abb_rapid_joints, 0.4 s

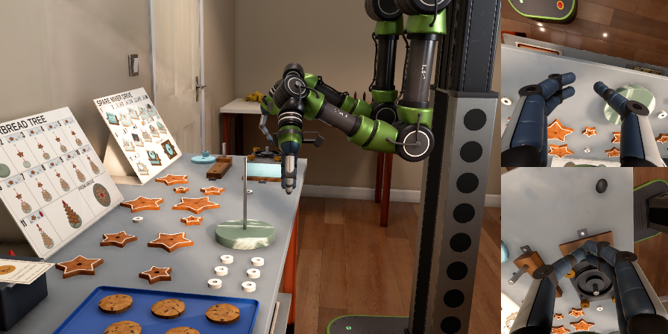R joints -3 -8 128 -14 -82 -162, 449 -225 957, 0 0 -100, -95 30 0, 0, tips 0 -7 145, 12 8 147, -12 9 147. L joints 6 -5 123 -42 -107 -113, 404 324 942, 0 0 -100, 1 100 0, 27, tips 0 22 146, 12 -21 146, -12 -21 146. Torso joints 678. Base. Camera 445 1555 1302, 4 -97 -25, -100 -5 1
T_ROB_R: MoveAbsJ [-3.5,-8.1,127.9,-13.5,-81.7,-162.0], vmax, fine, tool0;
T_ROB_R: g_MoveTo 0.0;
T_ROB_R: Set_thumb [0.0,-7.1,145.3];
T_ROB_R: Set_index [11.5,8.3,146.7];
T_ROB_R: Set_middle [-11.5,8.5,146.7];
T_ROB_L: MoveAbsJ [5.7,-5.5,122.7,-42.0,-106.6,-112.8], vmax, fine, tool0;
T_ROB_L: g_MoveTo 26.7;
T_ROB_L: Set_thumb [0.0,22.5,145.7];
T_ROB_L: Set_index [11.5,-21.3,146.5];
T_ROB_L: Set_middle [-11.5,-21.4,146.2];
Set_torso [677.9];
Set_base [0.0,0.0,0.0];

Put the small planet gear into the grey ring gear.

T_ROB_R: MoveAbsJ [-13.5,-4.5,125.1,-13.0,-82.9,-162.5], vmax, fine, tool0;
T_ROB_R: g_MoveTo 0.5;
T_ROB_R: Set_thumb [0.0,-1.8,143.2];
T_ROB_R: Set_index [11.5,4.8,145.4];
T_ROB_R: Set_middle [-11.5,4.2,144.7];
T_ROB_L: g_MoveTo 27.0;
T_ROB_L: Set_thumb [0.0,22.5,145.5];
T_ROB_L: Set_index [11.5,-21.5,146.7];
T_ROB_L: Set_middle [-11.5,-21.1,146.4];
Set_base [-0.1,-0.1,0.0];
